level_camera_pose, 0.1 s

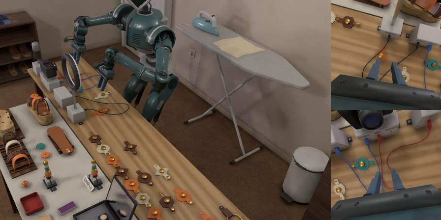R -521 1082 1980, -24 96 -16, -56 0 83, 29. L -307 1053 1640, -30 93 -20, -57 -1 82, 30. Base. Camera 1211, 3 59 81, 100 -5 0
R370770745476596484444500583029 L423763660470593480443499582030 B500500500

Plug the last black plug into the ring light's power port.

done
